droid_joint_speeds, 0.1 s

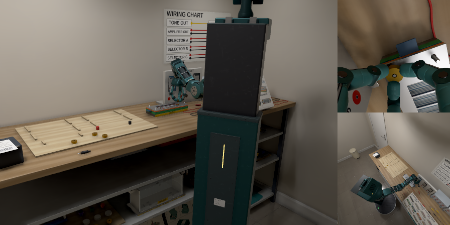R joints -56 51 70 -27 -91 -142, 447 449 58, -1 0 -100, -99 -17 1, 17, tips 0 -17 149, 16 9 150, -13 8 149. Torso joints 595. Base. Camera -1172 -203 503, 87 39 -29, 41 -91 2

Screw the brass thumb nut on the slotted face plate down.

[-0.08, 0.54, -1.18, -0.66, -0.71, 2.03, 0.98, 0.000, -0.109, 0.080, 0.152, 0.091, 0.150, -0.147, 0.078, 0.129, 0.000, 0.000, 0.000, 0.00]
